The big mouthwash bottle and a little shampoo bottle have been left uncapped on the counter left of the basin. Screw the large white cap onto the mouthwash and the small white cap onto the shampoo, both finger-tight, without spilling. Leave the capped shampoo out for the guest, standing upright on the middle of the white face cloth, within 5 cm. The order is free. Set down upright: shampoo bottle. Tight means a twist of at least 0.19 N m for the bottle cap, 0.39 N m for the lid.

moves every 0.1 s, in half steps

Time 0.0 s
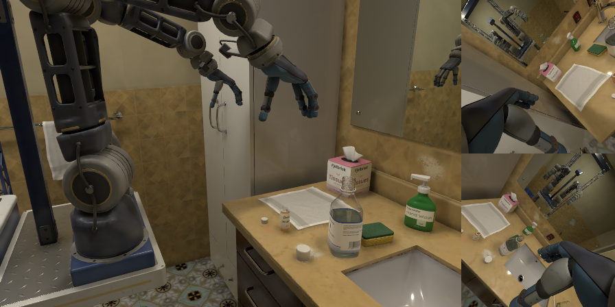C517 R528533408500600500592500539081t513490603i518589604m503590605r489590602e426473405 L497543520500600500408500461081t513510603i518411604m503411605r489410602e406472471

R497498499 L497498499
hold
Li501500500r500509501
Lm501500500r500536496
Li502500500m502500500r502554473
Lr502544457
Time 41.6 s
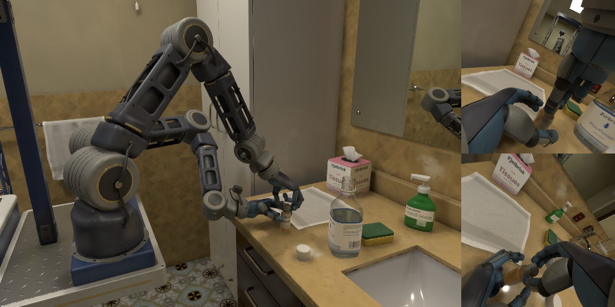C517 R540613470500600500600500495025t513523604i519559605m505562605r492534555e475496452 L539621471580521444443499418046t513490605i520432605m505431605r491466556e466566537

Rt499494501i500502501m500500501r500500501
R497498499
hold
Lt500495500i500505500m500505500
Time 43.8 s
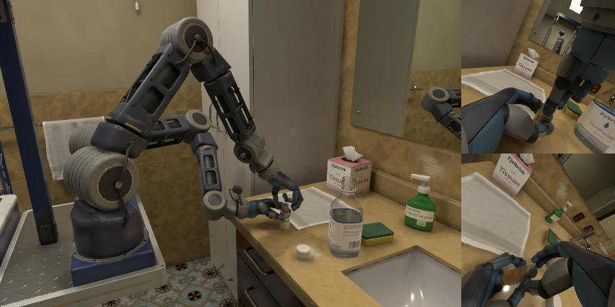C517 R540613470500600500600500495031t512518604i519561605m505561605r492534556e475496452 L539621471580521444443500418021t513478604i520444605m507443605r491465548e466566537

hold
L497502499r500499499
hold
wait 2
R498498501t500511500i500489500m500489500
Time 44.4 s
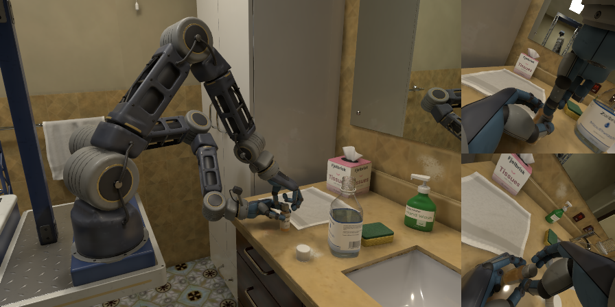C517 R540613470500600500600500494030t512518604i519561605m505561605r492534556e475496452 L539622471580521444443500418021t514478604i520444605m507443605r491464547e466566537

R497498503t500512500i500488500m500488500
Rt500507500i500493500m500493500
R498498501t501506498i500499498m500500498r500500499
Rt503515494i499494497m500497497r500500497
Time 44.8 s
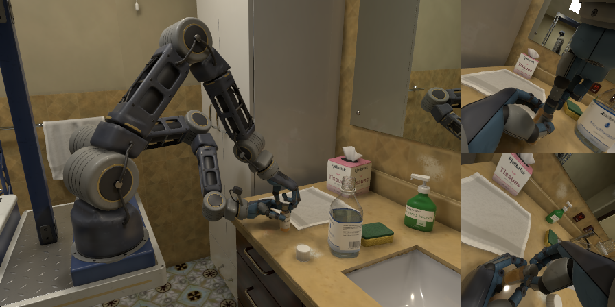C517 R539613470500600500600500494016t512525604i520554605m505553605r492534555e475497452 L539622471580521444443500418021t514478604i521444605m507443605r491464547e466566537

Rt504523490i498489495m500492495
Rt503521491
R499498498500502500500t503521492i498486496m500491497r500500498
R499498498500518500500m499491496r500500498e490506519
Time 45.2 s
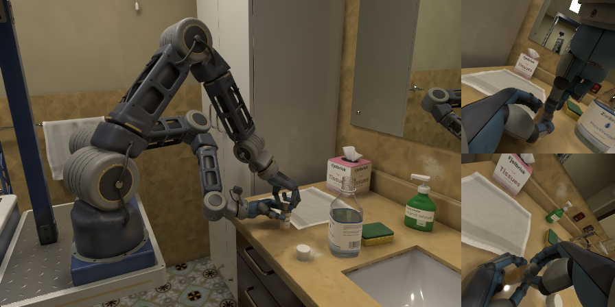C517 R540613470500600500600500492014t512527603i520554605m505552604r492534552e475497453 L539622471580521444443500418021t514478604i521444605m507443605r491464547e466566537

R500498500499536498500t502514495i499490497m499494498r500500498e494510517
R500498500499546498500t503515495m500495498r500500498
R498500496500546500500t505516495r500500498
R497500497501530502500t506519493i498490496m500493497r500500498 Lt500472488r500499500
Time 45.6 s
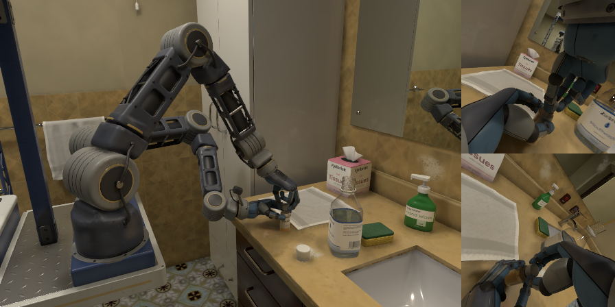C517 R540613470500600500592500462013t509526603i520552605m505552604r492534550e475499455 L539622471580521444443500418021t514477604i521444605m507443605r491464547e466566537

R497500499500512500500t507517495i498492498m499494498r500501498
Rt508519493i498491497m499493497
Rt509521492i498490496m500492496r500501499
R499498498500502500500t509522491i498488495m500491496r500501499
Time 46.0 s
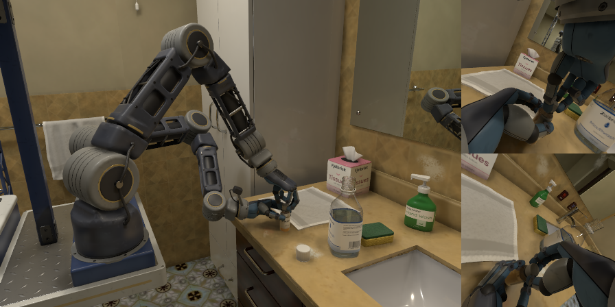C517 R539613470500600500592500460013t509527603i520552605m505551604r492535548e475499455 L539622471580521444443500418021t514477604i521444605m507443605r491463547e466566537

R499498498500514500500
R499498498500526500500t510522491
R499498498500532500500
R499498498500532500500
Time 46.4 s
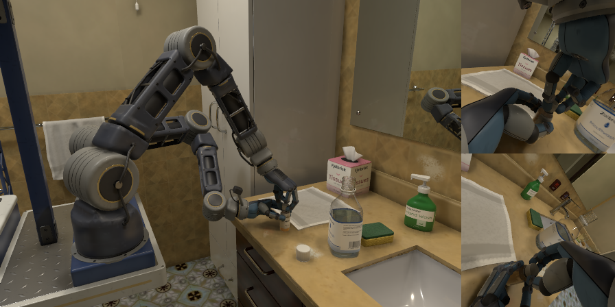C517 R539613470500600500582500443012t508527603i521552605m505551604r492536547e477500456 L539622471580521444443500418021t513477604i521444605m507443606r491463547e466566537

R499498498500520500500
Rt512522491
hold
hold
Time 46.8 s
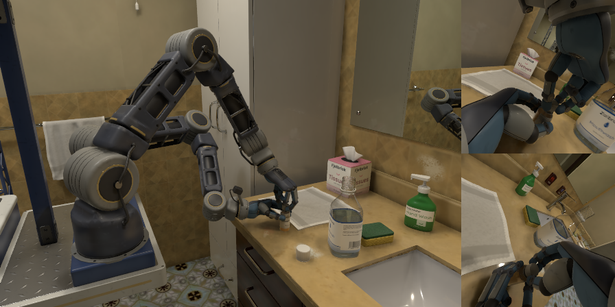C517 R539613470500600500579500439012t508527603i521552605m505551604r492536547e478501456 L539622471580521444442500418021t513477604i521444605m507443606r491463547e466566537

R499498498500512500500t513522491 Lt503473489m497518492
R497498499500522500500
R497498497500524500500t514523491i496488496m500493497
R498500496500522500500
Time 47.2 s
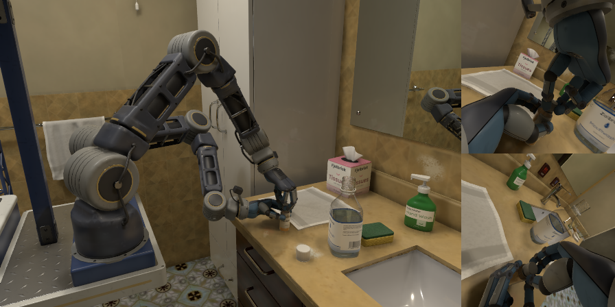C517 R539613470500600500570500429009t510529603i520554605m505547602r492536547e479502456 L539622471580521444442500418021t513477604i520444606m504443606r491463547e466566537

R499500498500514500500t513522491i497485495m500498500
Rt512519492m500498499
hold
hold
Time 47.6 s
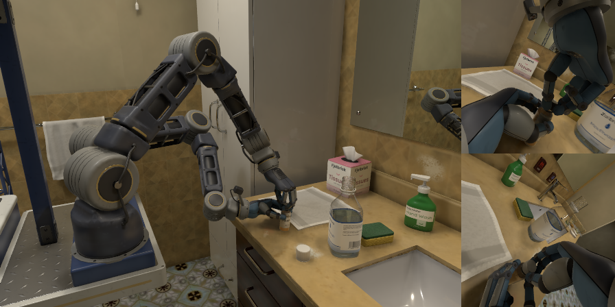C517 R539613470500600500567500426007t513530603i521554605m505544601r492536547e479503456 L540622471580521444443500418021t514477604i520443606m504443606r491463547e467566537

Rt505509497i498492497
Rt499500500i499500500m500501501 Lt500473490i498517494m500517493
Rt500498500i500502500m500503501
Rt501497500i500504500m500505501
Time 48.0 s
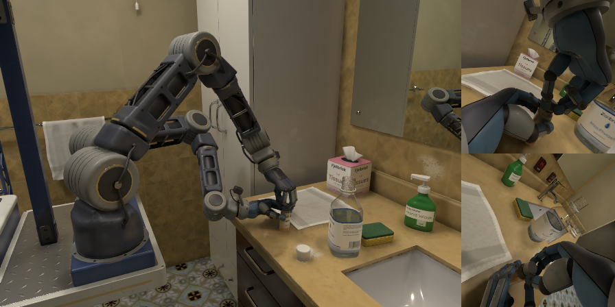C517 R539613470500600500567500426011t510527603i520556606m505545601r492536547e479503456 L539622471580521444443500418021t514477604i521444606m505443606r491463547e467566537

Rt503490500i500510500m500514502r500499502
Rt503488501i500507500m500518503r500499504
R500498500t503489501m500513503r500498505
Rt501495501m500506502r500499505
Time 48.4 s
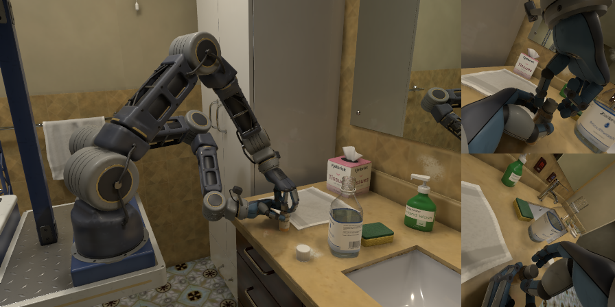C517 R539613470500600500567500426035t513515604i520563605m505562605r492534552e479503456 L539622471580521444443500418021t513478604i521445605m505444605r491463547e466566537

Rt500499500r500499504 Lt502471488i497514495
Rt500502500
hold
Rr500500501
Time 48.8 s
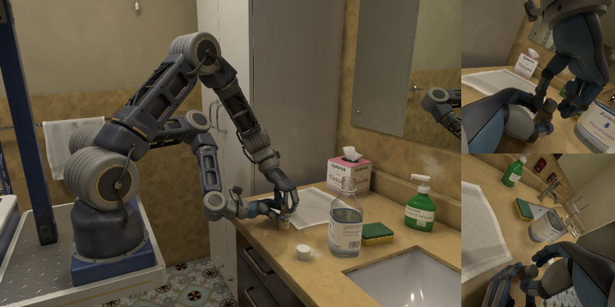C517 R539613470500600500567500426035t513516604i520563605m505563605r492533555e479503456 L539622471580521444443500418021t513478604i520445605m505444605r491463547e466566537

hold
hold
hold
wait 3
R498498501502474499500
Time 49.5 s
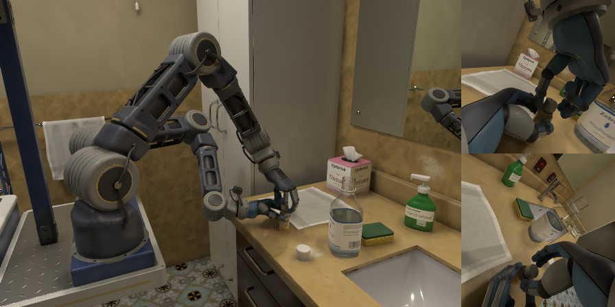C517 R539613470500600500569500427034t513516605i520563605m505563605r492533555e479503456 L539622471580521444443500418021t513478604i520445605m505444605r491463547e466566537

R498498501502448499500
R498498501500446500500
R499498503500452500500e483488500
R498498501500456500500
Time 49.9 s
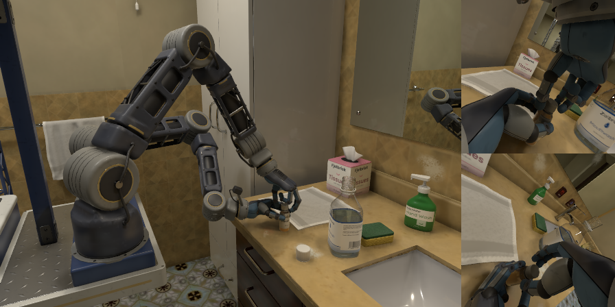C517 R539613471500600500591500459034t513516605i520563605m505563605r492534555e476499455 L539622471580521444443500418021t513478604i520445605m505444605r491463547e466566537

R498498501500458500500
R498498501500464500500
R498498501500468500500
R496498502500468500500
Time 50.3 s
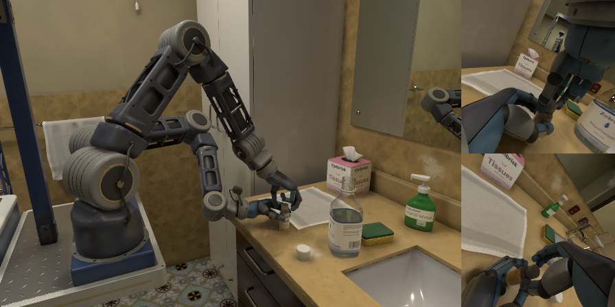C517 R539613471500600500599500485034t513516605i520563605m505563605r492534555e473498455 L539622471580521444443500418021t513478604i520445605m505444605r491463547e466566537

R498498501500470500500
R498498501500482500500
hold
hold
R499498498
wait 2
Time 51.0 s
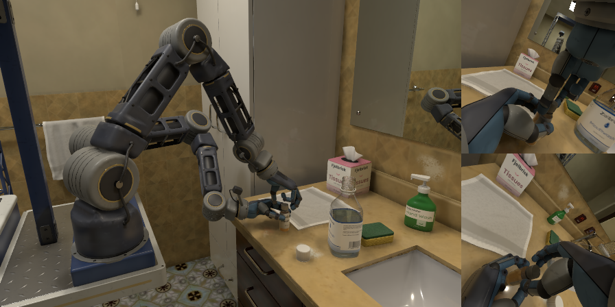C517 R539613471500600500600500496034t513516605i520563605m505563605r492534555e474497453 L539622471580521444443500418021t513478604i520445605m505444605r491463547e466566537

hold
Rt499512500i500488500m500488500
hold
Rt500512500i500487500m500488500
Rt501503499i499498499m500498499
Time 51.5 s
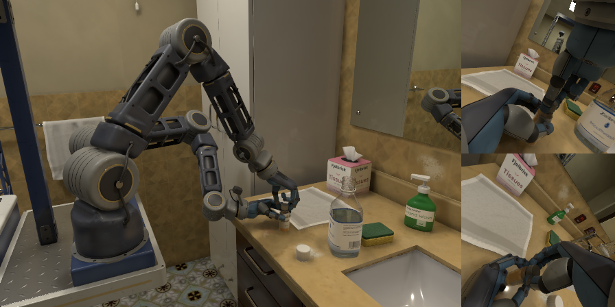C517 R539613471500600500600500496016t512525605i521552606m505554607r492534555e474497453 L539622471580521444443500418021t513478604i520445605m505444605r491463547e466566537

Rt501511496i499496498m500495496r500501498
Rt502517493i498494497m500492495r500500497
Rt501516494
Rt501516494i499492497m500489496r500500498
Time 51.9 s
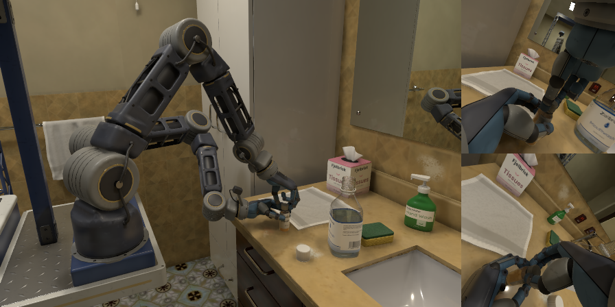C517 R539613471500600500600500496014t513527604i520552605m505554605r492534553e474497453 L539622471580521444443500418021t513478604i520445605m505444605r491463547e466566537

Rt500516495r500500498
Rr500500498
Ri498493498r500500498
hold
R499498498500508500500m499490496r500500498e487506521
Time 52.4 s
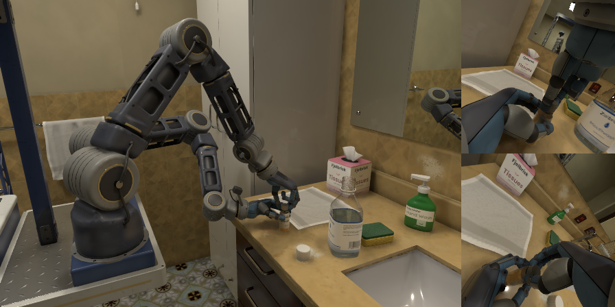C517 R539613471500600500600500496014t513526604i520551605m506554605r492534550e474497453 L539622471580521444443500418021t513478604i520445605m505444605r491463547e466566537

R499498498502524499500e478512535
R500498500501536497500e491510521
R502498499499542498500t501517494r500501499
R501498497500552500500 Lt501472489i498515495
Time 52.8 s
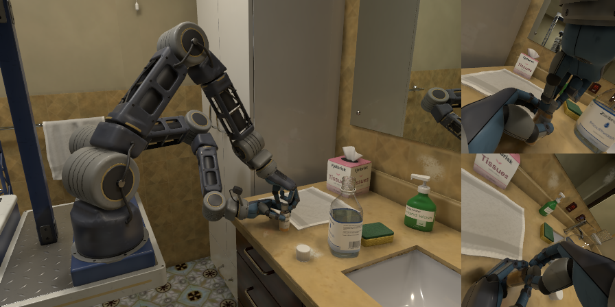C517 R539613472501600500596499473013t511526604i519550605m506554605r492534549e472499457 L539622471580521444443500418021t513478604i520445605m505444605r491463547e467566537

R498500496500550500500t504517494i500495498r500501499
R497500497500530500500t506520493i499495498m499488495
Rt508522492i499494498m499486494r500501499
Rt508524490i499493498m499484493
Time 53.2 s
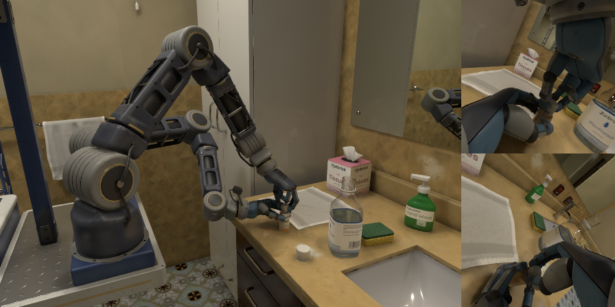C517 R539613471501600500587500451013t508526604i520549604m506555606r492535547e475500457 L539622471580521444442500418021t512478604i521445605m505444606r491463547e467566537

hold
Rt505515495i499496498m499490496
Rt501502500i499500500m499498500
Rt500498500i500502500m499502500
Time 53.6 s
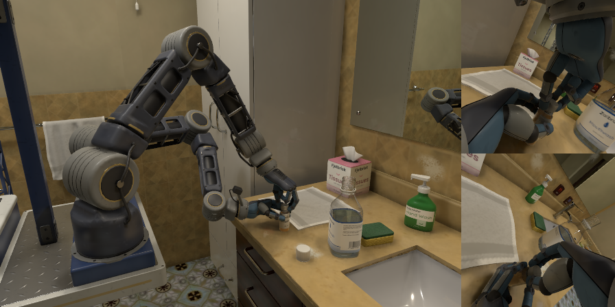C517 R539613471501600500587500452014t508526604i520549604m506555606r492536547e475500457 L539622471580521444442500418021t512478604i521445605m505444605r491463547e466566537

Rt500496500i500504500m500504500
Rt501493500i500510500m500507499r500499502
Rt504491500i501513500m500507499r500499504
Rt504494501i500511501m499504500r500499504
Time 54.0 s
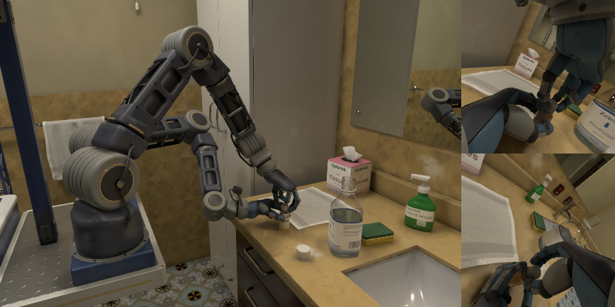C517 R539614471501600500587500451028t509519604i520558605m506561605r492535549e475500457 L539622471580521444443500418021t512478604i521445605m505444605r491463547e466566537

Rt503497500i499505501r500499505
Rr500499504
Rt501500500r500499504
Rr500500502
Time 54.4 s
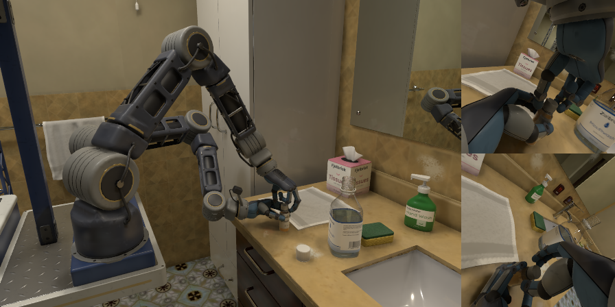C517 R539614471501600500587500451035t512516604i520563606m505563606r492533555e475500457 L539622471580521444443500418021t512478604i521445605m505444605r491463547e466566537

hold
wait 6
R498496496500470500500
R498496496500442500500
R494496496500444500500
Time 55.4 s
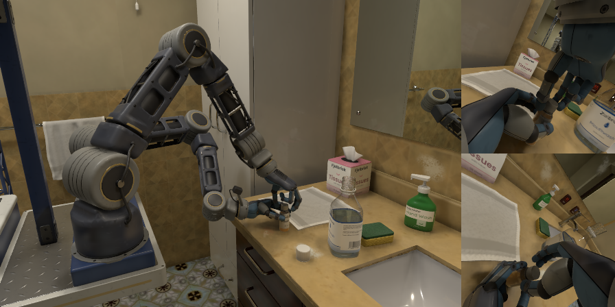C517 R540613471501600500596499471035t512516604i519563606m505563606r492534555e473499457 L539622471580521444443500418021t512478604i521445605m505444605r491463547e466566537

R494498496500456500500e497490488 Lt503471489
R496498495500460500500e526486459
R497498497500470500500
R498496501500484500500
